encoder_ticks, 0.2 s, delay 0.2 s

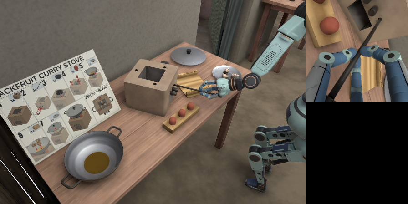R joints -42 23 120 49 -42 30, 496 323 108, 85 16 -50, 41 -80 43, 6, tips 0 -9 146, 14 8 145, -8 2 146. Torso joints 191. Base. Camera 252 1271 899, 37 -64 -68, -87 -50 0
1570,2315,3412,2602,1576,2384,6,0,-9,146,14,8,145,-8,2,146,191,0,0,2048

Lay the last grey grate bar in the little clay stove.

1592,2338,3357,2603,1607,2361,0,-1,-1,141,11,5,144,2,-3,140,191,0,0,2048
